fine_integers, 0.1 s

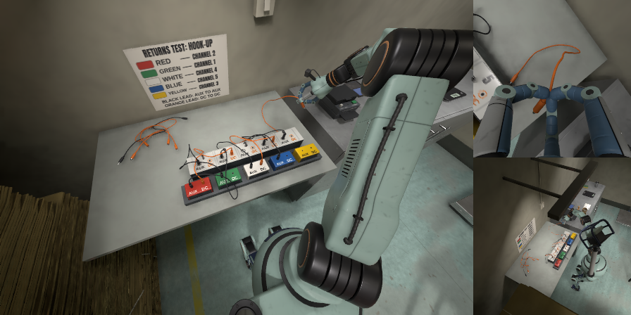R 546 -291 1014, 43 36 -83, 49 -86 -11, 0, tips 0 -13 133, 5 1 133, -5 2 133. Base. Camera 39 188 1503, 51 -17 -85, -31 -95 0
54646,-29111,101439,-27026,-6706,-7736,0,0,-1267,13258,505,144,13296,-506,233,13260,0,0,0

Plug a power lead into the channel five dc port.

53638,-28464,104115,-25979,-6980,-9844,131,0,-65,12407,-1244,-707,11746,1195,-668,11809,7,-12,0
